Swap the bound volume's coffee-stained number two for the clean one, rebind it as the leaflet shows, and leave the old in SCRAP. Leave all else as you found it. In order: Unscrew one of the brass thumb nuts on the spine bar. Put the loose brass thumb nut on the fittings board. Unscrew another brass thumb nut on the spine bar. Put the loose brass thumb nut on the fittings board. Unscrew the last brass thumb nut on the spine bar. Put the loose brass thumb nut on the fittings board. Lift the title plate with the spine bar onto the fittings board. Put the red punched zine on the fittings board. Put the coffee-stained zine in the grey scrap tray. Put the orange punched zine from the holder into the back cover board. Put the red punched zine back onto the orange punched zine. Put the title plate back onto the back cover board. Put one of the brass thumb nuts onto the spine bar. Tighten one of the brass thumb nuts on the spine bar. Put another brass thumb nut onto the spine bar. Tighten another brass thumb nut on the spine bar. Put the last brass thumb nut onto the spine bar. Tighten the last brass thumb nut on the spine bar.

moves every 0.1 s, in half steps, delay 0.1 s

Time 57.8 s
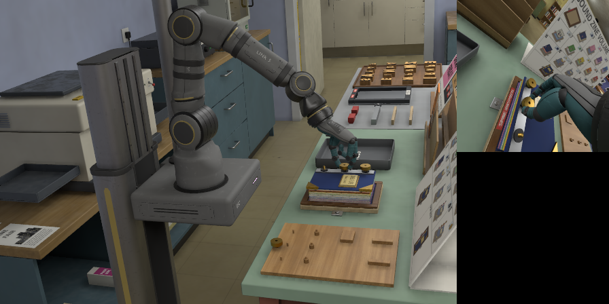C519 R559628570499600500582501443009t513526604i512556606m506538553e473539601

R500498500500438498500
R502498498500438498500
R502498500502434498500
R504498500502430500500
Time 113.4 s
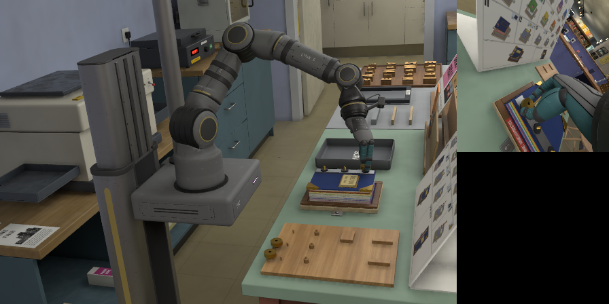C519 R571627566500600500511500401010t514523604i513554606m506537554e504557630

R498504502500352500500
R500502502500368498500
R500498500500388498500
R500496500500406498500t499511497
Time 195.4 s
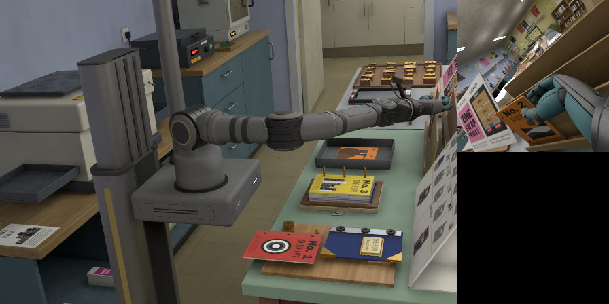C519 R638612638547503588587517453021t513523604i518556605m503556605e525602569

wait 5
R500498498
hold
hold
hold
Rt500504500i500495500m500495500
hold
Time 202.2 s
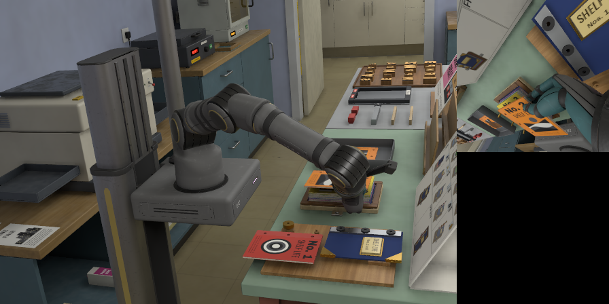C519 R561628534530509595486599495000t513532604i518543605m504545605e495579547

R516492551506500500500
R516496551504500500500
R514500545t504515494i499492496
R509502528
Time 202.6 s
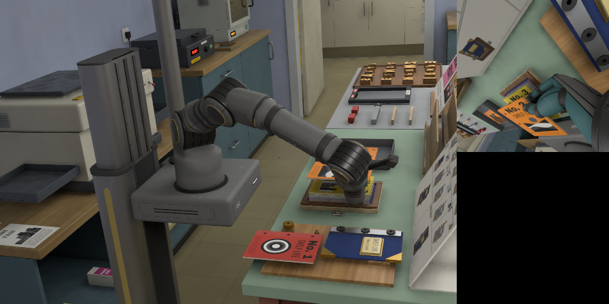C519 R563626541529506595487599498000t513532604i518543605m504545605e494576549

hold
hold
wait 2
R500500502500496498500
R502504502498494494500
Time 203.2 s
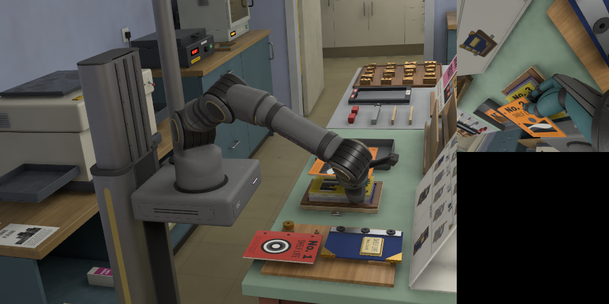C519 R564627544529506595487599498000t514532604i518543605m504545605e494574549

R502508502
R502512502
R500514502498498498500
R500514500498500500500
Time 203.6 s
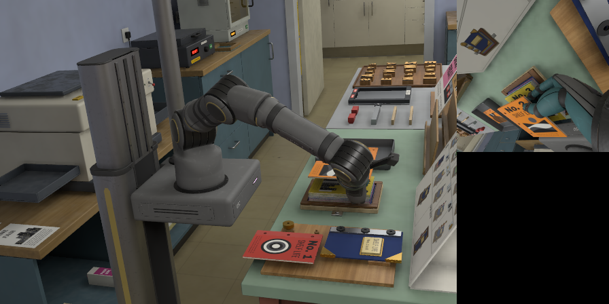C519 R564628544527506596489599497000t514532604i518543605m504545605e494575549

R500512500
hold
hold
hold
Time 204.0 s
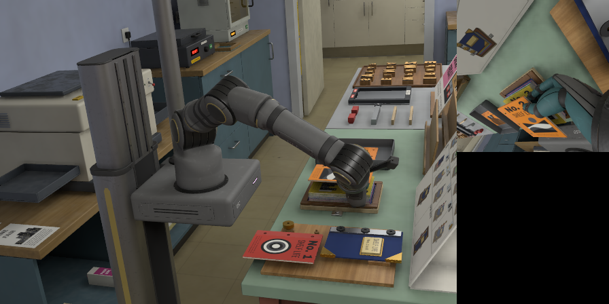C519 R564630544527506596490599496000t514532604i518543605m504545605e494575549

hold
R500498500492500500500
R498498500488500501500
R498496500482500501500
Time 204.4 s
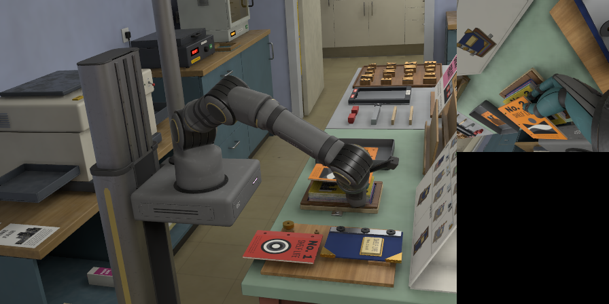C519 R564630544527507596490599496000t514532604i518543605m504544605e494575549

R500496500482500503500
hold
hold
hold
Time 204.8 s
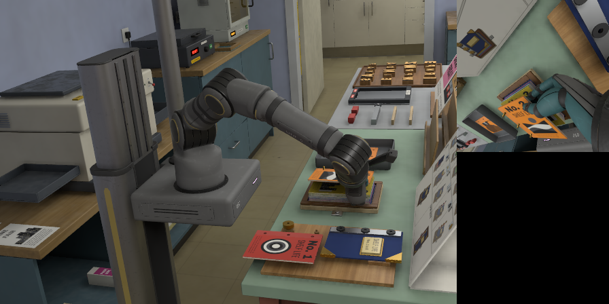C519 R564630544527516595489598486000t514532604i518543605m504545605e494571551

hold
Rt501507498i499496499m500497499
Rt501500500i500499500m500499500
Rt500499500i500501500m500501500
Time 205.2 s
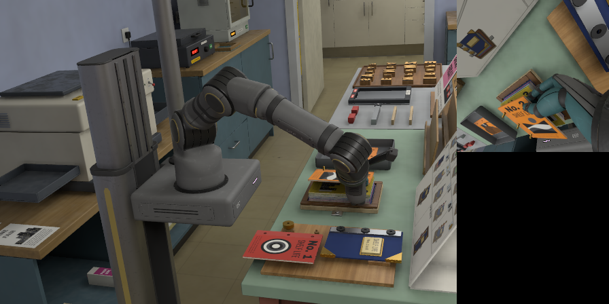C519 R564630544527517595488598485000t514532604i518544605m504545605e494571552

Rt500499500i500502500m500502500
Rt500499500i500503500m500503500
Rt500498500i500503500m500503500
Rt500497500i500503500m500504500
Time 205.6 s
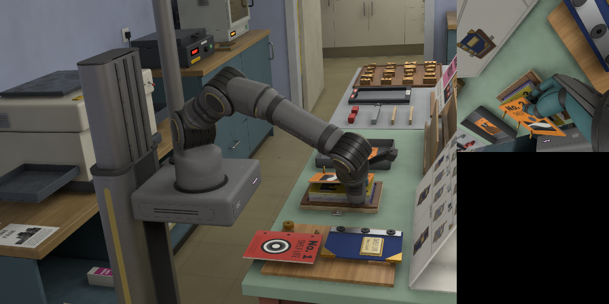C519 R564630544527517595488598485004t514530604i518546605m504547605e494571552

Rt500498500m500505500
Rm500505500
hold
Rm500505501
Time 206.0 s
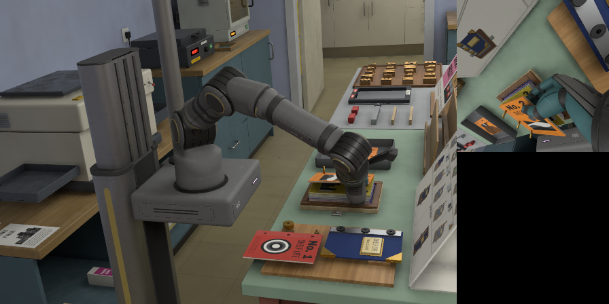C519 R564629544527517595488598485008t513527604i518549605m504548604e494571552

hold
R498502496m500506502
R497502488
R493502478498500502500
R489498466494500504500m500505502
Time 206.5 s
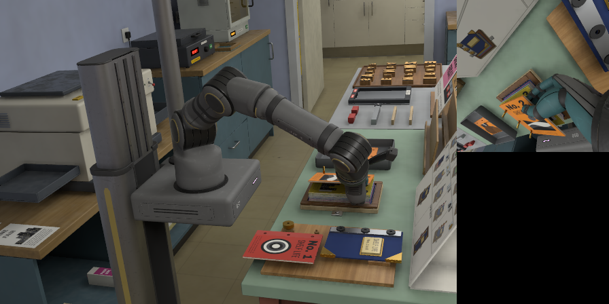C519 R564629544527517595488598485009t513527604i518549605m504550604e494571552

R490484464478498507500m500500501
R491464474455496516500m500497500
R495448488433494523500i500502500m500498499
R498440504419492529500i500503500
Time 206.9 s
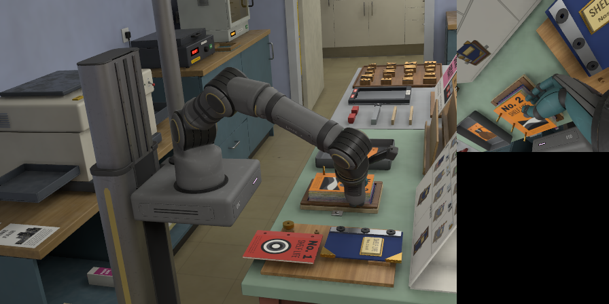C519 R562628538526527593485596476011t513527604i518549605m504553606e495570552

R497446522411492530500
R494458542409492530500t499499500
R489474564409492530500i499501500
R487488581409492530500e485434613
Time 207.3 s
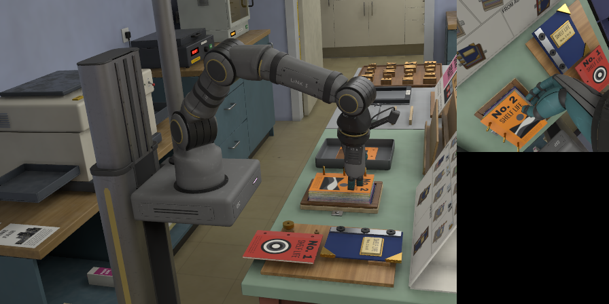C519 R561622540514568572473573437012t513527604i518552605m504552605e495556567

R484498589411490530500
R484504593413490530500
R486506583421492527500
R489506568435494521500
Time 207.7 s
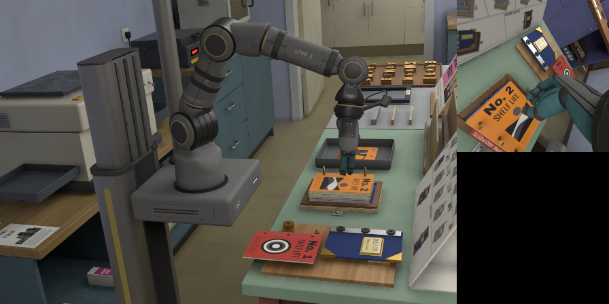C519 R558621552498595532468530410013t513526605i517552605m504552605e493546584

R494504546455496514500
hold
hold
R500500502
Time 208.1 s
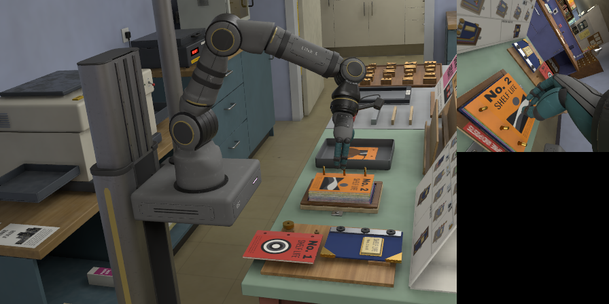C519 R556622560489599504469500405013t513526605i517552605m504552605e495546591

hold
hold
Rt500498500i500503500
Rt500486502i501518501m499510502
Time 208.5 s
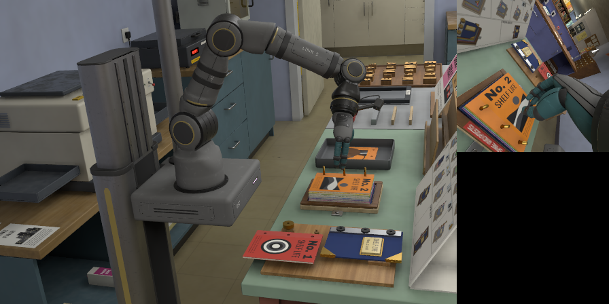C519 R556622560488599502469498405013t513526605i517552605m504552605e495546591

Rt499464499i501539496m499530500
Rt500451489i500548488m500547492
Rt499457484i500540484m500547485
Rt499473484i500523486
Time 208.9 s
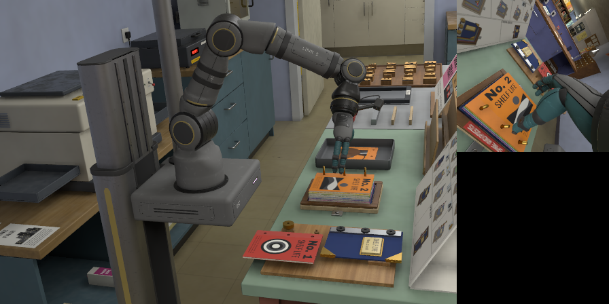C519 R556622560488599502469499405081t512487602i518594600m503588603e495546591

Rt501488490m500515490
hold
hold
R487500479t500504504i499496504m500496504
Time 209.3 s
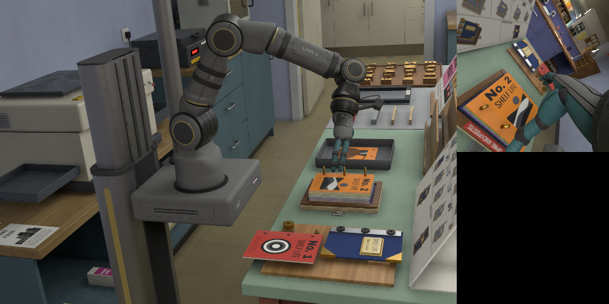C519 R556622560488599502469499405081t513469589i518609589m503610591e495546591

R472500459t500502502i499499502m500499501
R451502426i500499502m500499502
R434502403t500501501m500499500
R425502387t500504503i500496502m500497502
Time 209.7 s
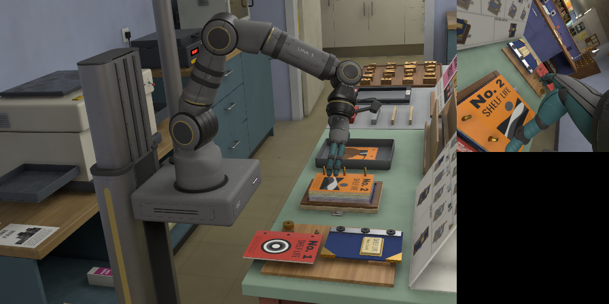C519 R552622553488599503469499405081t513471591i518608592m503609593e493545591

R419502380t500502502i500498501m500499501
R417502378t500502501i500496503m500499501
R417502376t500499500i500499501m500499501
R419506378t500501500
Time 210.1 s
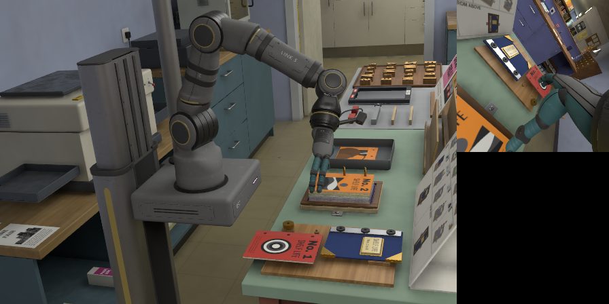C519 R539623535488599503469499405081t513474593i518605594m503607594e487543589

R421510381t500505504i500496502m500497502
R425518387t500499500i500501500m500500501
R429524393t500499499
R432528399t500497498
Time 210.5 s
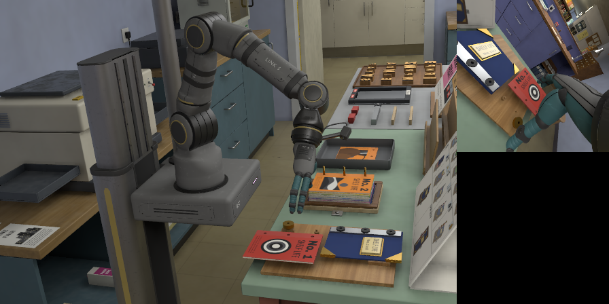C519 R527625517488599503469499405081t513475595i518604595m503605596e484543586

R436532407m500500499
R447528422e500514460
R459524440
R476514463
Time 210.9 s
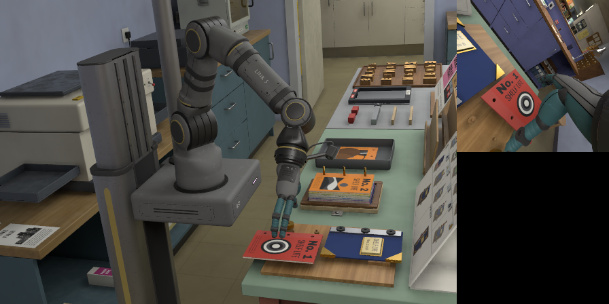C519 R518629503488599503469499405081t513474594i518605594m503605595e485545580

hold
hold
hold
hold
R502516500
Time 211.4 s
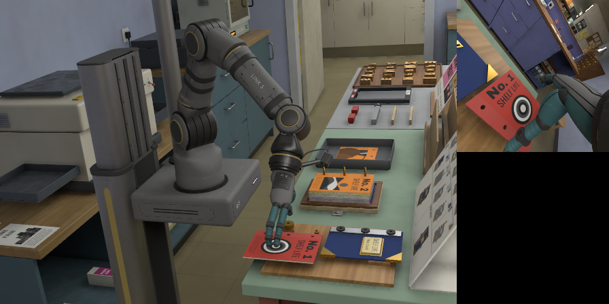C519 R515631499488599503469499405081t513473594i518605594m503605595e484546578

R502532500
R502546500
R502546500
R502542500
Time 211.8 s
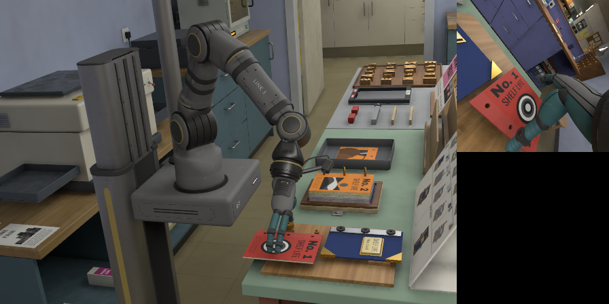C519 R516635499488599503469499405081t513473594i518605594m503605595e486547576

R502534500
R502524500
hold
R500504500
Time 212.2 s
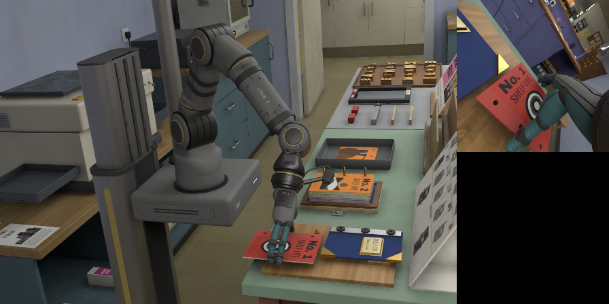C519 R516641499488599503469499405081t513473594i518605594m503605595e488548574

hold
hold
Rt500503502i500495503m500498502
Rt500505504i500492505m500496504
Rt500505503
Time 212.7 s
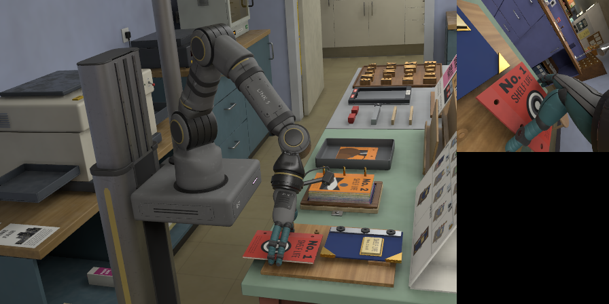C519 R516641499488599502469499405081t513475595i518603596m503605596e488548574

Ri500494504m500495504
Rt500497498i500500499m500494504
Rm500494504
Ri500501499m500494503
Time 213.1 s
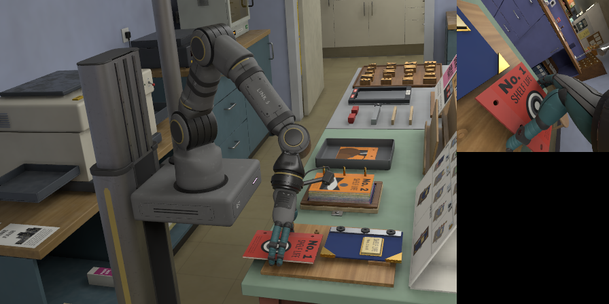C519 R516641499488599502469499405081t513476595i518599598m503598601e488548574

Ri500502499m500494503
Ri500502499m500494503
Rt500503501i499500500m500499500
Rt500506503i500497502m500498500
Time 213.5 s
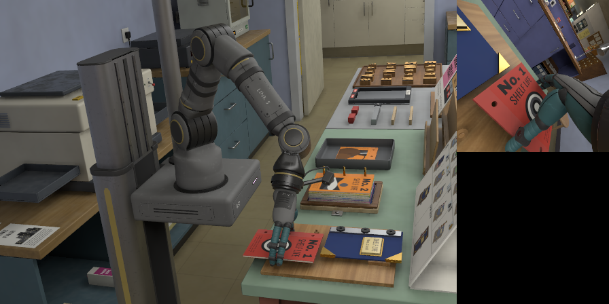C519 R516641499488599503469499405081t513474594i518601597m503593604e488548574

Rt500506503i500496502
Rt499506503i500495502m500495501
Rt499505502i500496502m500494502
hold
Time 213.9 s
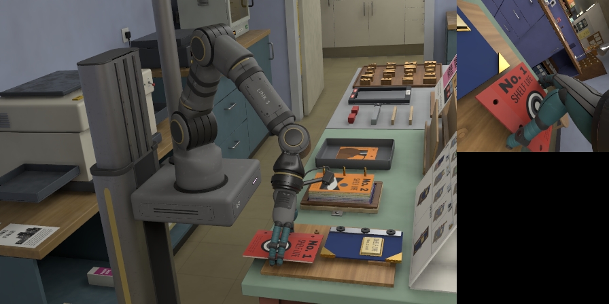C519 R516641499488599503469499405081t514479597i518598598m503596603e488548574

hold
hold
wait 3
R502490502
R506480508
